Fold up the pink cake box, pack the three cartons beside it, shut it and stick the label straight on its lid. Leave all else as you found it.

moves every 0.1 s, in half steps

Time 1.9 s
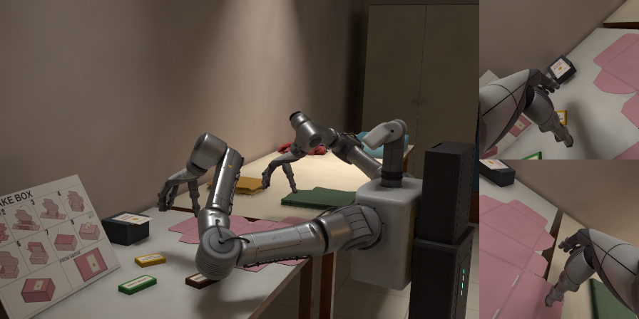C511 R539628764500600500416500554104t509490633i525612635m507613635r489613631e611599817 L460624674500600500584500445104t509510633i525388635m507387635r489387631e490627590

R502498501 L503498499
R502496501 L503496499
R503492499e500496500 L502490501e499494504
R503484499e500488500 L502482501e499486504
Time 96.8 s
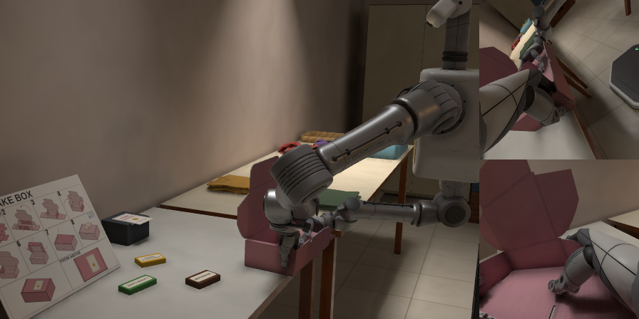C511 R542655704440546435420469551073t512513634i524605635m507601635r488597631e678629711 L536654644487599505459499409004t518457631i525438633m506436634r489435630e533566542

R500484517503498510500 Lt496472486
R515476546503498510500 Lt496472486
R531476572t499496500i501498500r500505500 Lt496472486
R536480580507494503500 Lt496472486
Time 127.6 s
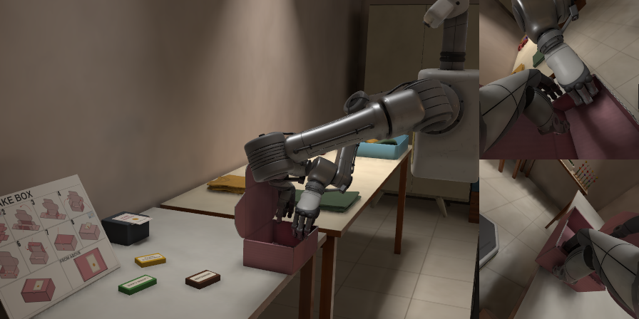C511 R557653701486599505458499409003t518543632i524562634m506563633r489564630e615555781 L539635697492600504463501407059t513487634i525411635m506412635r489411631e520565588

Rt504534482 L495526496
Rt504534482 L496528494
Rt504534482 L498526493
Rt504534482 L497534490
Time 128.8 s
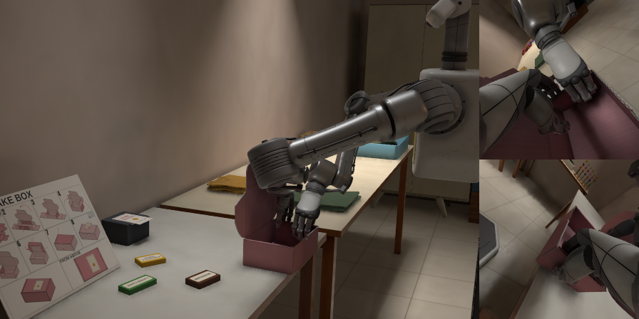C511 R557653701486599506458500409007t517541633i525564634m506564634r489564631e614555781 L538639697495599511462508408060t512487634i525409634m506412635r489411631e521569585

Rt500500499r500502500 Li500503503
Ri500501500m500502500r500502500 Li500504503
Ri500501500
Rm499500500 Li500506501
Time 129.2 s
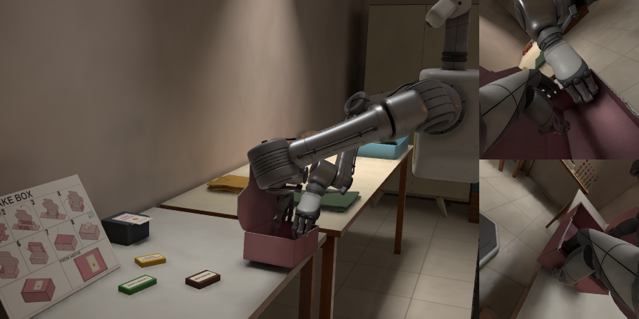C511 R557654701487599506458500409012t517538633i525565634m506566634r489566631e614556781 L538639697496599511462509408064t512487634i525401636m506412635r489411631e521569585

Ri500499500m500499500 L497540490i500511500
Rt501505499 L498528493i499519501
Rt501506499 L500514494i499526501
Rt501507498 L500512494i498530500
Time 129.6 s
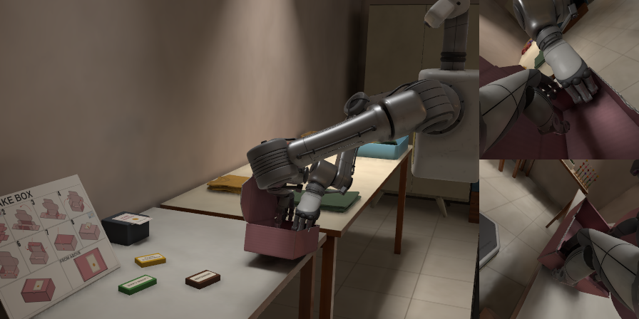C511 R557654701487599506458500409010t517539633i525564634m506565634r489566631e615556781 L538639697495599510463507408064t512487634i526403636m506412635r489411631e521569585

Rt501507498 L498516493i498528499e497492520
Li499519498
Rt500502499i499498499
hold
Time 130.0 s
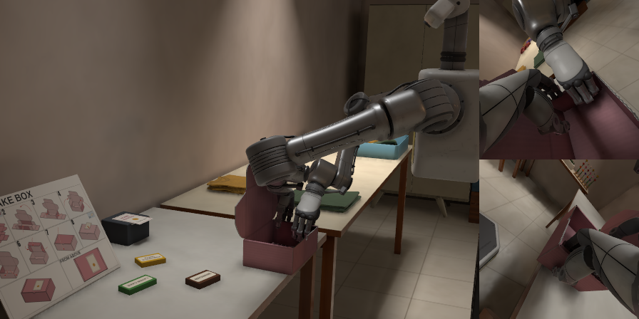C511 R557654701487599506458500409008t517542632i525566635m506566635r489566631e614556781 L539638698494599508463506407058t512487634i525415635m506412635r489411631e521567586

Ri499497499 L497522490i499513499
Rt499498501i500499500r500500501 Li499512499
Rt500509498i499494498m500497499r500496501 Li499511499
Rt502520492i499487495m500493497
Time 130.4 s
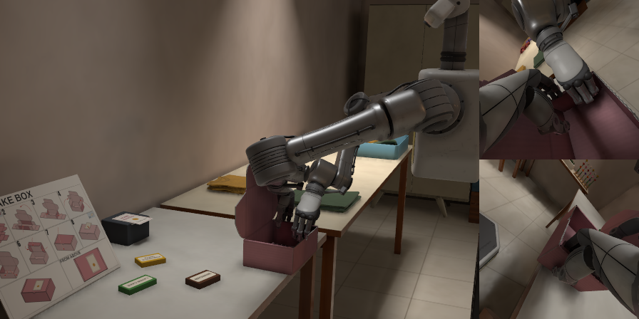C511 R557654701487599506458500409006t518543632i524565634m507565634r489565632e614556781 L539638698494600508463505407058t512487634i524415635m506412635r489411631e521567587

Rt502523490i498485495m500492497 Li500510500
Rt502524488i498484494m499491497r500493497 Li500509500
Rt503528485i498481492m499490496r500491497
Rt503529485r500492497 Li500508500
Rt503531483i497479491m500488495
Rt503532483 L497518490i500507500
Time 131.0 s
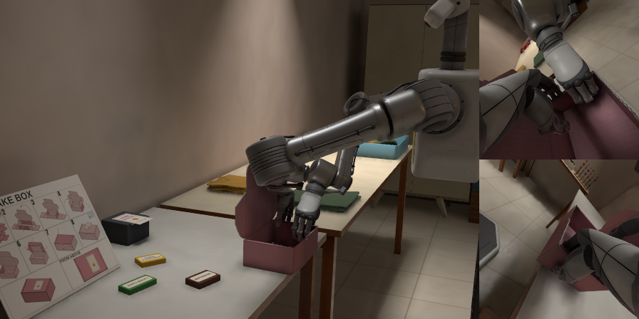C511 R557654701487599506458500409004t518544632i524563634m507564634r488564632e614556781 L538638697494600508463505407058t512487634i525414635m506412635r489411631e521567587

Rt503532483 L498500493
Rt503532483 L498478493i500506500m500499500r500499500
Rt503532482 L491454477497498503500i500496500
R500500500t503532482m499490495 L482452451497494501500i500493500m500501500r500501500
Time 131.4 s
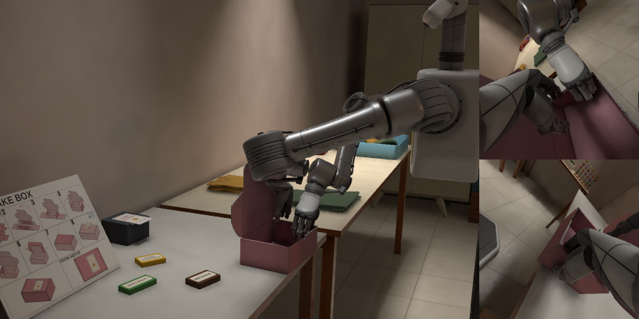C511 R557654701487599506458500409003t518544632i523564634m507563634r488562631e614556781 L536633694493600505464502407057t512487634i525417635m506411635r489410631e520564585

R493500508500500500500t503532482 L475464435499486497500t500502500i500491500m500498500r500498500
R485500518t503532483 L472476434502478494500t500501500i500496500m501500500r500499500
R478500524t503532483 L471486431502474494500t499504500i500495500m500496500r500496500
R477500526500498500500t503532483 L472492427502474494500t500501500i500498500m500499500r500499500
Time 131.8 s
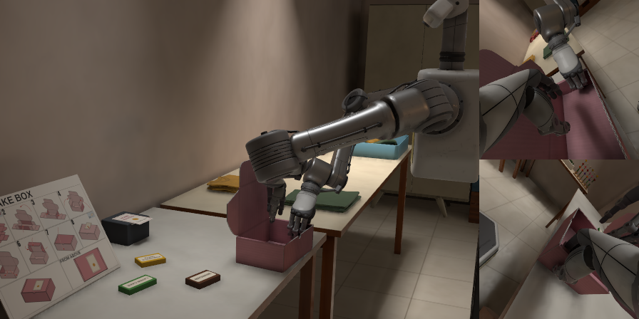C511 R554654705487599505459499409003t518544632i522564635m506563634r488562631e613553781 L530628679495600505480504402064t512489634i525409635m507409635r489408631e521561569

R479500526t503532483 L473494424502474494500t499504500i500495500m500496500r500496500
R479500526t503532483 L472494421502474494500t500501500i500499500m500499500r500499500
R480500524502500501500t503532483 L473494424502476494500t499504500i500496500m500496500r500496500
R483500521502498501500t502532483 L476494433502480494500t499504500i500497500m500496500r500497500
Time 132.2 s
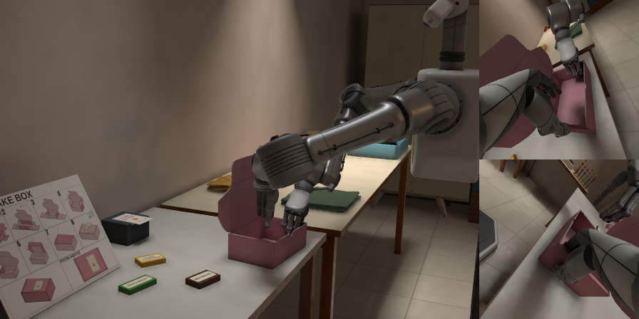C511 R549654710487599505460500408003t518544632i522564635m506563634r488561631e610548780 L524627663499600507498507400070t512492634i525406635m507406635r489405631e527560550

R490500515t502532483 L485496454500486496500i500497500r500497500
R498500506t502532483r500496498 L495498479
R499500502t502532483
Rt502532483 L502500501
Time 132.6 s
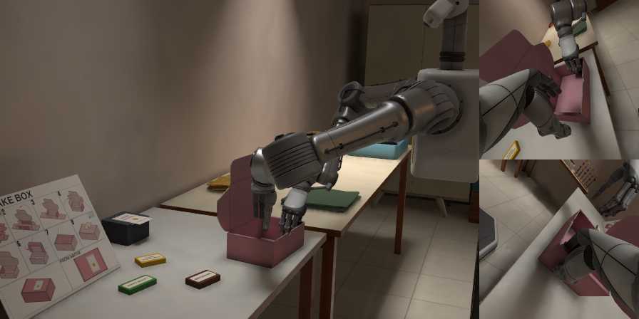C511 R548654712487599505460500408003t518544632i522564635m506563634r488562631e609546779 L523626658500600507503507400075t511495634i525404635m507403635r489403631e529558544

Rt502532483
Rt502532483
Rt502532483
Rt501532483
Rt501532483m500490496
Rt501532483 L504498501
Rt501532483
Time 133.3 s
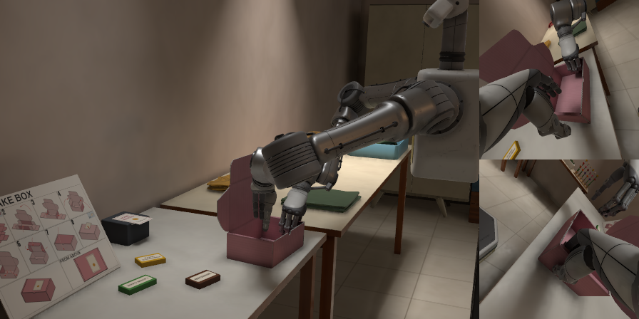C511 R548654712487599505460500408003t518544632i522564635m506563634r488562631e608546779 L523627659500600506503506400075t511495634i525404635m507403635r489403631e529558545

Rt501532483
Rt501532483
Rt501532483
Rt501532483 B503498500
Rt501532483 B511491500
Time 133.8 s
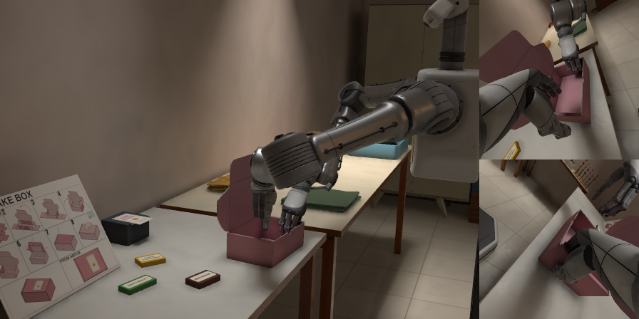C511 R547654712487599506460500408003t518544632i522564635m506563635r488562631e608546780 L522626659500600507503507400075t511495634i525404635m507403635r489403631e529558545

Rt500532483r501496499 B523481499
Rt500532483 B534473499
Rt500531483 B541467499
Rt500531483 B544465499
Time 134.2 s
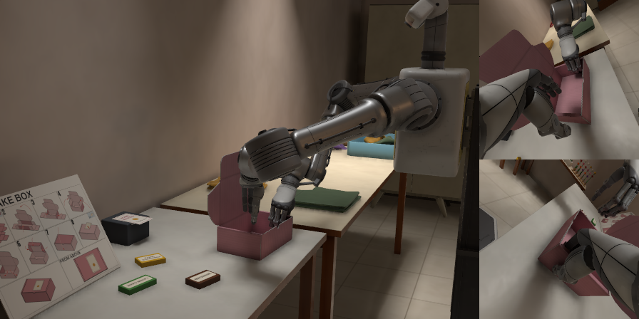C511 R538654730487599505460500408003t518544632i522564635m506563635r489562631e600546795 L513627678500600506502506400075t511495634i525404635m507403635r489403631e521559561

Rt500531483 B542466499
Rt500531483 B537471499
Rt500531483m499490495 B527478499
Rt500531483 B516487499
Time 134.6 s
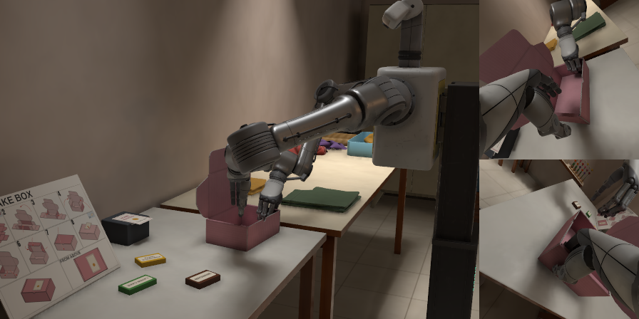C511 R530654747487599505460499408003t518544632i522564635m506563634r489562631e592546813 L505627694500600506502506400075t511495634i525404635m507403635r489403631e511558578

R506498496t500531483
Rt500531483r500495498
Rt499531483
Rt499531483
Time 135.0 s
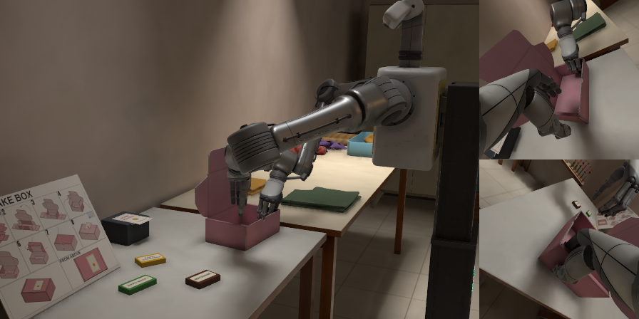C511 R530654747487599506460500408003t518544632i522564635m506563634r489561631e592546815 L505626694500600507502507400075t511495634i525404635m507403635r489403631e510558580

Rt499531483r500496499
Rt499531483
Rt499531483
Rt499531483r500495498
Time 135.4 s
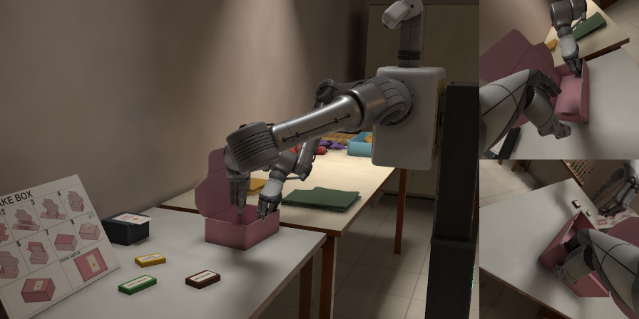C511 R530654747487599505460500408003t518544632i522564635m506563634r489561632e591546815 L505627694500600506502506400075t511495634i525404635m507403635r489403631e510558580

Rt499531483
Rt499531483
Rt498531484 L489502485500494500500t500499500m500501500r500501500
Rt498530484r500496499 L458506452497484501500
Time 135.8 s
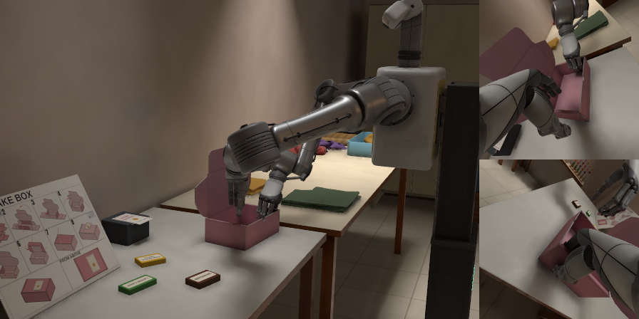C511 R530654747487599505460500408003t518544632i522564635m506563634r489561631e591546815 L502627692500600506505506400074t511494634i525404635m507404635r489403631e511558579

Rt498517493i500488496m500495498r500498499 L437510425497476501500i500501500
R503496499t500502500i500499500m500499500r500499500 L429512415497474501500t500499500m500501500
Rt500499500i500501500m500501500r500501500 L429514417497474501500t500498500r500501500
R502496501 L429514417497474501500t500499500i500501500m500501500
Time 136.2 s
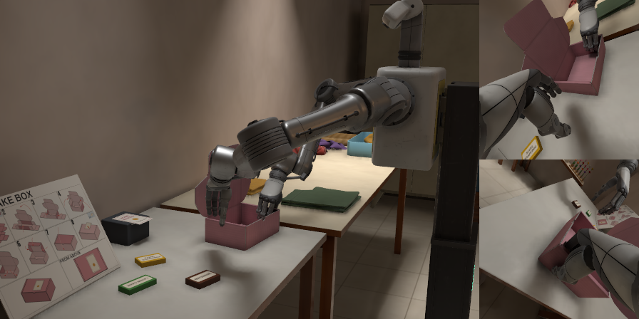C511 R530654747487599506460500408007t517542633i522566635m506564635r489562632e591546815 L487630674498600504524504403072t511493634i525405635m507405635r489404631e517554568

R501492498500504500500t500502499i500499499m500499499r500500499 L427512417497472503500t500498500r500501500
R500484496500510500500i500499500m500499500 L429512417497472503500t500499500i500501500m500501500r500501500
R498472495500514500500t500498499i499503500m500503500r500503500 L429512417497474503500t500498500i500501500r500502500
R498456495500516500500t499491500i500508500m500508500r500509500 L428512419497474503500t500493500i500504500m500502500r500501500
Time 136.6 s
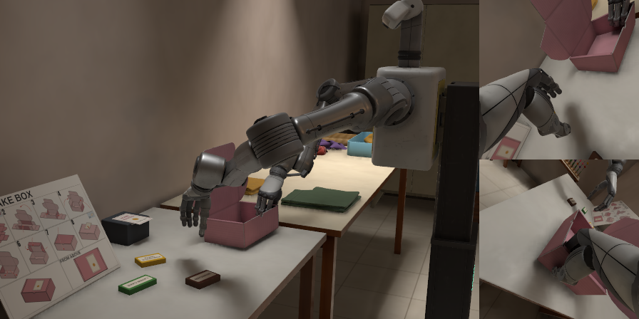C511 R529649747488599507453500412010t517540632i522567635m506566635r489564632e593546816 L470633656497600502543503410070t512491634i525406635m507406635r489406631e522551561

R500438496500512500500t499493501i501504500m500505500r500507500 L429514417496472500500t500499500i500501500m500501500r500501500
R501418498t498491501i502505500m500505500r500508500 L430512420497472501500i500501500m500501500r500501500e505488491
R507422505t499494501i502504500m501504500 L428510419497474503500t500502500m500502500e501492496
R517454517499496502500t499492501i501507500m501506500r500506500 L428512419497474503500r500501500
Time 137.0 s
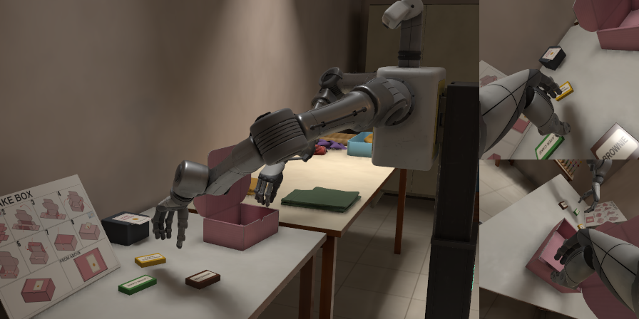C511 R530634747488599507450500414028t515530633i524574635m506573635r489574631e596535818 L454636638496600499560501420067t512490634i525408635m507408635r489407631e524548558

R526484527501492503500t499496501i501504501m501503501r500503500 L430512420495474502500t500499500m500501500r500501500
R529494530501490503500t499494501i500505501m500505501r500505500 L432510421495474502500i500501500m500501500r500501500
R528496532501490503500i500503500m500503500r500503500 L430510420497474503500r500502500
R527494530501490503500t499494500i500506500m500506500r500506500 L428512419497472503500t500493500i500504500m500502500r500501500
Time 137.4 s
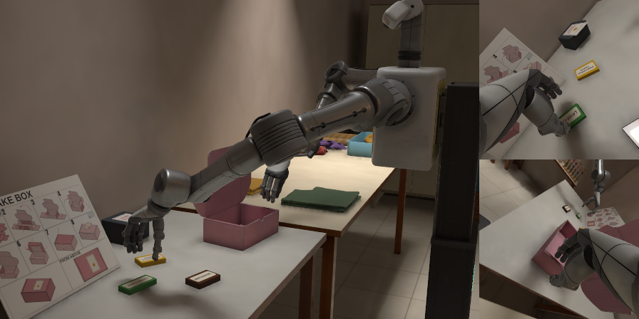C511 R535633753485599507456500410040t514524634i524580636m506579635r488579631e601529821 L438639620496600496575500434065t512489634i525408635m507409635r489408631e523549559

R525492529501490503500t500499500i500501500m500501500r500501500 L443510436497478503500t500499500i500501500m500501500
R517486528501488503500t499496500i500503500m500503500r500503500 L472504468497488501500
R510480525501488503500t500498500
R503476525501488503500t499494500i500506500m500506500r500505500
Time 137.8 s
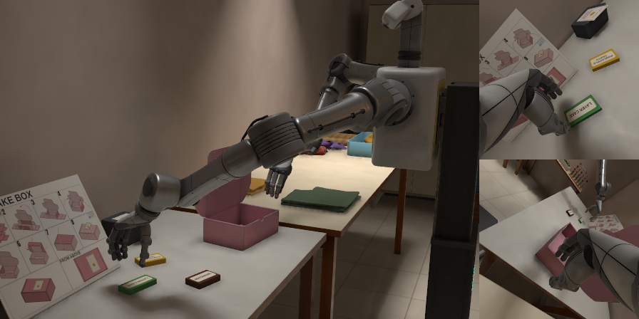C511 R538630759482598506464499407047t514520634i524584636m507582635r488583631e604522821 L432640614496600495580500440063t512488634i525409635m507410635r489408631e522550560

R502474524501488503500t500498500i500502500m500502500r500502500
R499474525501488503500t499496500i500504500m500504500r500504500
R497474525501488503500i500502500m500502500r500502500
R497472525503486503500t499495500i500505500m500505500r500505500
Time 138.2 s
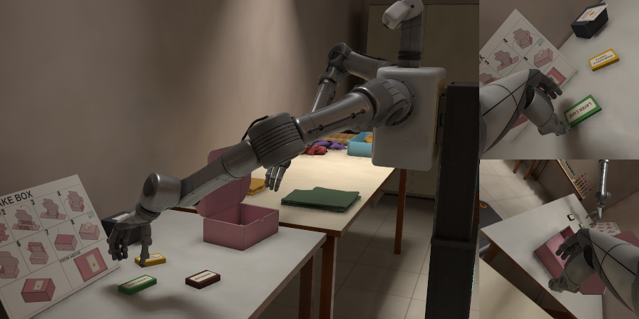C511 R537624764479598505473499404056t513515634i525588636m507587635r488587631e602511819 L432640614496600495580500440063t512488634i525409635m507410635r489408631e522551560

R500472523503486503500t500498500i500502500m500502500r500502500
R500472523501488503500t499496500i500504500m500504500r500505500
R500474523501488503500r500503500
R500474523501486503500t499495500i500505500m500505500r500505500e493474489
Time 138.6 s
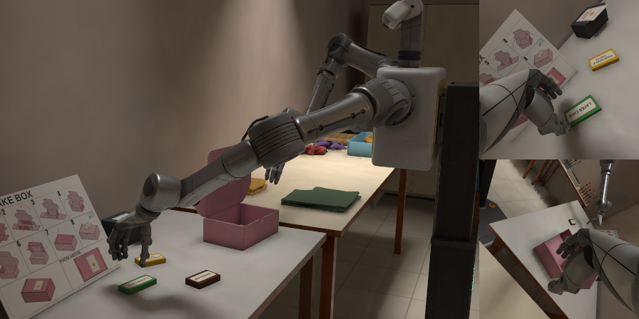C511 R536618769475597504483500402065t512511634i525593636m507591635r488592632e601502816 L433640614496600495580500440063t512488634i525409635m507410635r489408631e522551560

R497474525501486503500i500503500m500503500r500502500e501484496
R499474525501488503500t499495500i500505500m500505500r500505500e506490500
R499474525503488503500e510492502
R500474523503488503500t499494500i500506500m500506500r500507500e505490498
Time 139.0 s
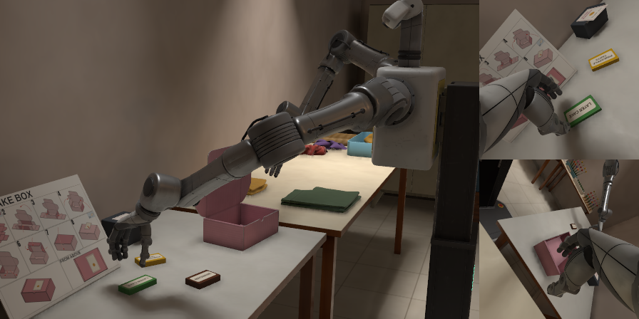C511 R535613774473596503491501400075t511506635i525598636m507596635r488596632e603499816 L433640614496600495580500440063t512488634i525409635m507410635r489408631e522551560

R501480520501490503500t499492499i500508500m500508500r500508500e503494499
R501488509t499493499m500507500r500507500e500500500
R500494504i500502500e499506502
hold
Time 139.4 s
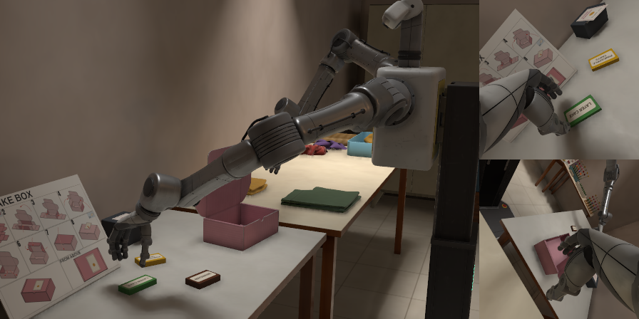C511 R535610776472596503495501400090t510498634i525605636m507604635r488605632e605498816 L433640614496600495580500440063t512488634i525409635m507410635r489408631e522551560

hold
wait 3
R506498502
hold
hold
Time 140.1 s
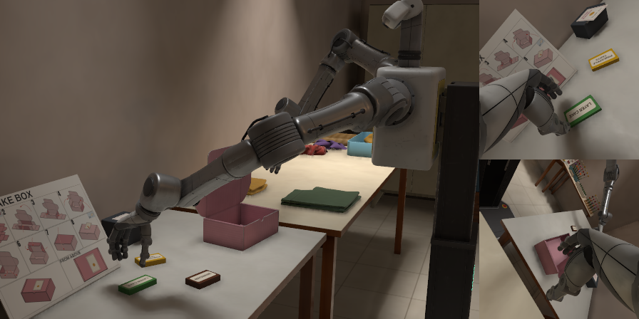C511 R535610777472596502495501400090t510498634i525605636m507604635r488605632e605498816 L433640614496600495580500440063t512488634i525409635m507410635r489408631e522551560

hold
L513536516i500501500r500501500
L525572531t500499500i500502500m500502500r500502500
L522576526t500498500i500501500m500501500r500503500
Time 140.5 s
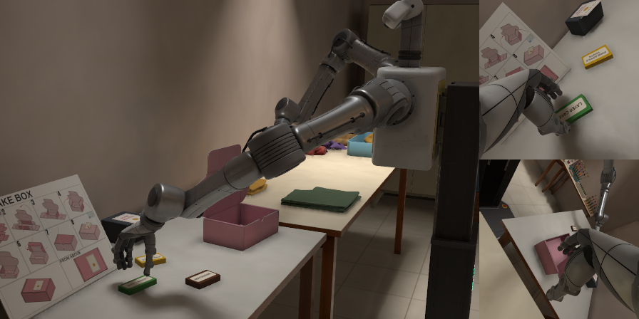C511 R535610777472596502495501400090t510498634i525605636m507604635r488605632e605498816 L435650618496600495580500440061t512488634i525411635m507410635r489410631e523557562

L512558513499500502500t500493500i500503500m500502500r500505500
L507540505t500498500i500503500m500503500r500502500
L504526501i500501500m500501500r500503500
Lt500495500i500503500m500502500
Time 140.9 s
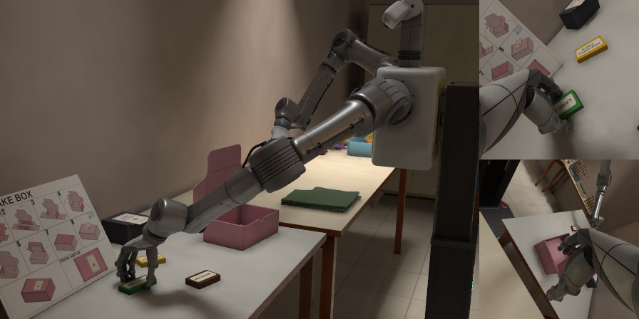C511 R535610777472596503495501400090t510498634i525605636m507604635r488605632e605498816 L436658619496600494580500440056t513485634i525413635m506413635r489414631e523565564

L503502499t500499500i500501500
Lt500498500i500502500
Lt500494500i500504500m500503500r500503500
Lt500498500i500503500m500503500
Lt500498500m500501500
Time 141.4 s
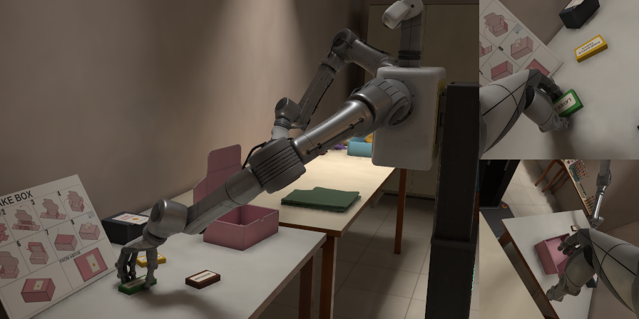C511 R535610777472596502495501400090t510498634i525605636m507604635r488605632e605498816 L436659619496600494580500440047t514479634i525417635m506416635r489417632e523565565

Lt500501500i500501500m500502500
Lt500499500i500502500r500502500
L504498501t500500499i500501500m500501500r500503500
Lt500495500i500503500m500501500
Lt500499500i500501500m500502500
L502498501m500501500r500502500
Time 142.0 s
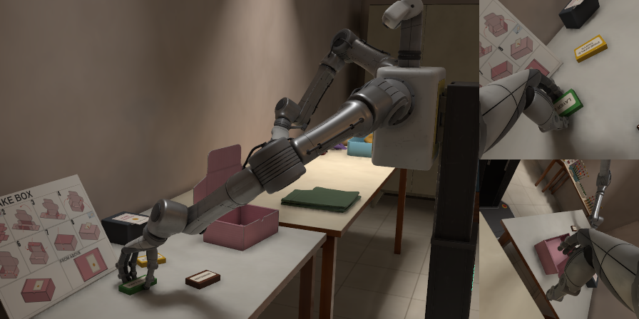C511 R535610777472596502495501400090t510498634i525605636m507604635r488605632e605498816 L436659619496600494580500440044t514478634i525419635m506418635r489420632e523565565

Lt500496499i500503499m500501499r500504500
Lt500491498i500505499m500502499
Lt501489498i500506499
Lt500489498m500503500r500503499
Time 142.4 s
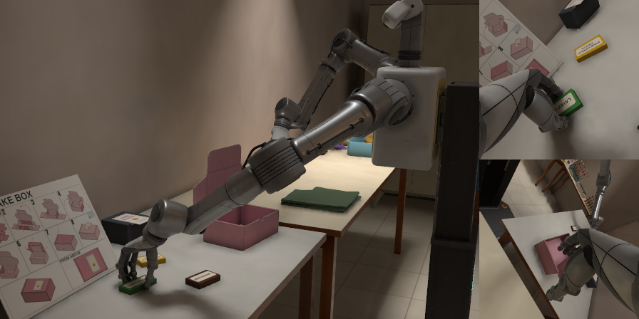C511 R535610777472596502495501400090t510498634i525605636m507604635r488605632e605498816 L436659619496600494580500440041t514477634i525421635m506420635r489421632e523565565

Lt500490499i499506500
L502494501t500490499
L504466501t500490498i499506499
L507438505500502500500t500490498
L522434526500510500500t500490498e492450486
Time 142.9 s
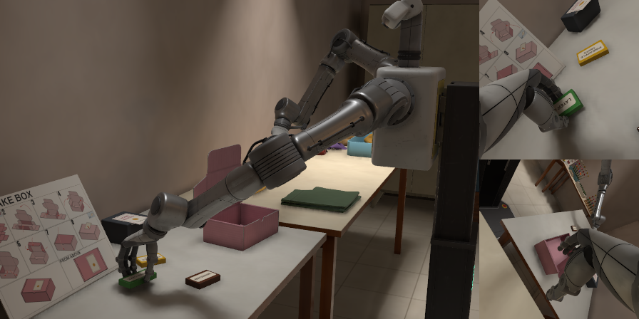C511 R535610777472596502495501400090t510498634i525605636m507604635r488605632e605498816 L436652619495600494579500439040t514477634i524421635m506421635r489422631e524561562

L540448552500520500500t500490498r500502500
L556460573500528500500t500490498
L564468584501534498500t500490498
L567472588501536498500t500490498
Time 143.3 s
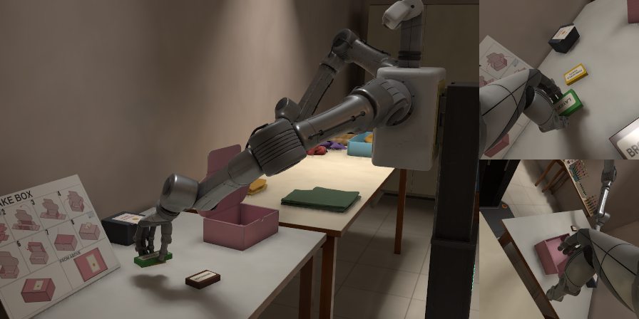C511 R535610777472596502495501400090t510498634i525605636m507604635r488605632e605498816 L447643633494600495566500425040t514477634i524421635m506421635r489421632e523554561

L568472590501536498500t500490498
L568474590500536500500t500490498
L570472593500538500500t500490498r500503499
L570476591501538498500t500490498
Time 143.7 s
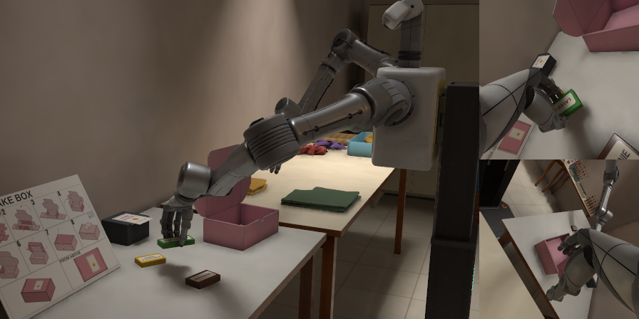C511 R535610777472596502495501400090t510498634i525605636m507604635r488605632e605498816 L461638652493600496544500410040t514477634i524421635m506421635r489422632e519552564

L568476592501538498500t500490498
L568480592501538498500t500490498i500505499r500502500e463488548
L568482592501538498500t500490498e463494552
L566484591501538498500t500490498e463500557
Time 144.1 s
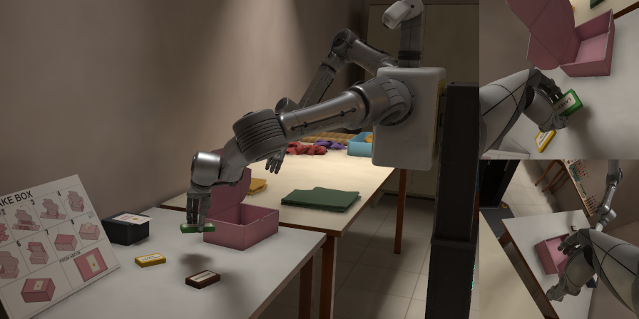C511 R535610777472596503495501400090t510498634i525605636m507604635r488605632e605498816 L475634672493600498518500402040t514477634i525421635m506421635r489421632e513550572

L567488594500538500500t500490498e462504565
L567490594500538500500t499490498
L565492593501538498500t499490498
L566494591501538498500t499490498r500503499
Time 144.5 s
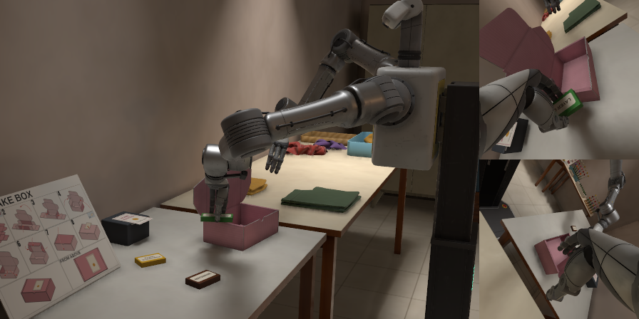C511 R535610777472596503495501400090t510498634i525605636m507604635r488605632e605498816 L489632692493600500489499401040t514477634i525421635m506421635r489421632e505551586

L565494593500538500500t499490498
L566494591500538500500t499490498
L564492591501536498500t499490498r500502500
L563492588503534499500t499490498e480498597
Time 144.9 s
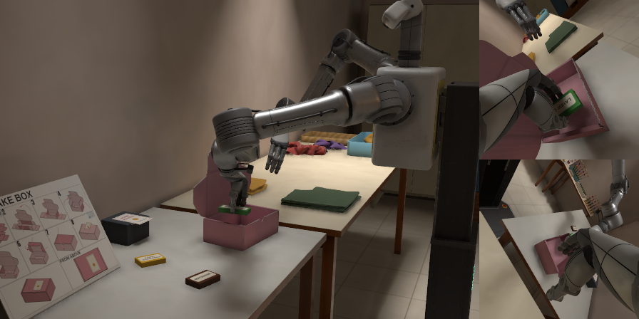C511 R535610777472596502495501400090t510498634i525605636m507604635r488605632e605498816 L502631712493600502462499408040t514477634i525421635m506421635r489422631e500552606

L556494579502532501500t499490498
L537496550500522500500t499490498m500502499r500503499
L517496522500510500500t499490498
L507496503t499490498
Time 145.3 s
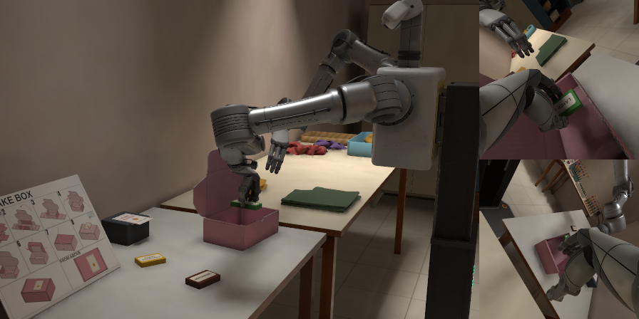C511 R535611777472596502495501400090t510498634i525605636m507604635r488605632e605498816 L510631724494600503447499415040t514477634i525421635m506421635r489422631e498552619

Lt499490498r500502500
R501498496 Lt499490498
Lt499490498
Lt499490498
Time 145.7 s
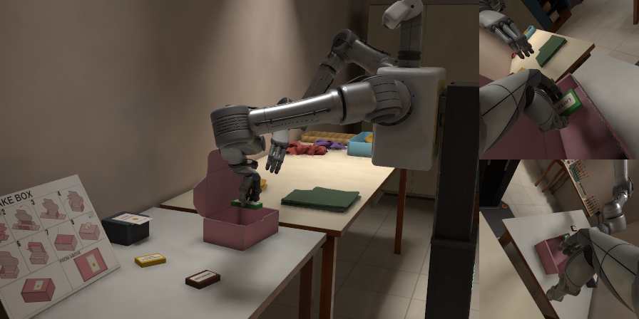C511 R535610777472596502495501400090t510498634i525605636m507604635r488605632e605498816 L511631724494600503447500415040t514477634i525421635m506421635r489422632e498552619

Lt499490498
Lt499490498
L501500496t499490498r500503499
Lt499490498
Lt499490498
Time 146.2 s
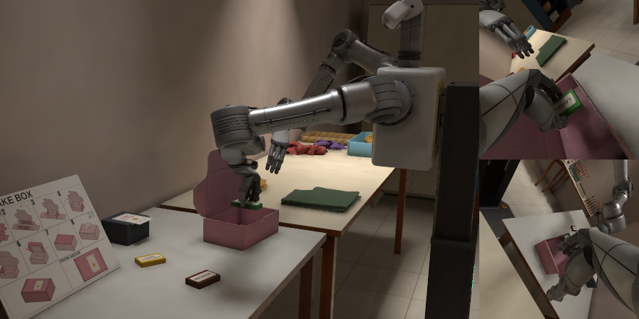C511 R535610777472596502495501400090t510498634i525605636m507604635r488605632e605498816 L511631724494600503447500415040t514477634i525421635m506421635r489422631e498552619

Lt499490498r500502500
Lt499490498
L498516499t499490498
L496550500t499490498
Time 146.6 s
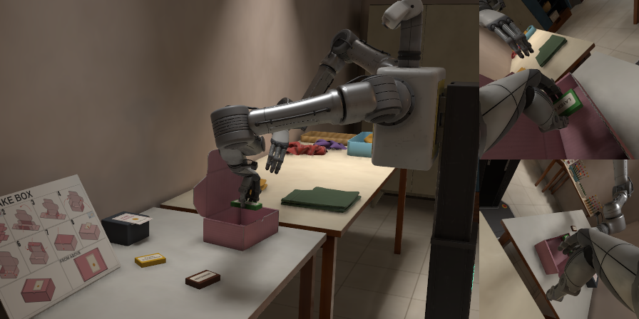C511 R535610777472596502495501400090t510498634i525605636m507604635r488605632e605498816 L510632724494600503447500415040t514477634i525421635m506421635r489422632e498553619

L493576502t498490498
L492582503t498490498
L493578502t498490498r500503499
L495568502t498490498
